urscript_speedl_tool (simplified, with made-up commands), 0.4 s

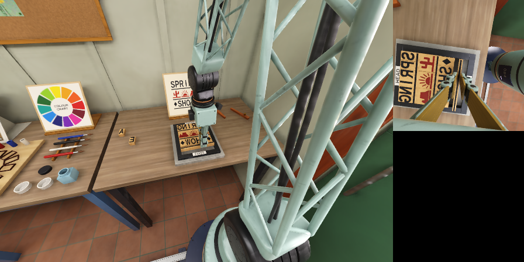R 34 513 464, 4 100 1, 22 0 -98, 11. Base. Head -29 43. Camera 584, 0 68 73, 100 0 0

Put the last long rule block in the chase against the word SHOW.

speedl(in_tool([0.004, 0.001, 0.017, 0.00, -0.08, 0.06]), a=5)
rq_move(255)
set_base([0.000, 0.000, 0.000])
set_head([0.00, 0.00])
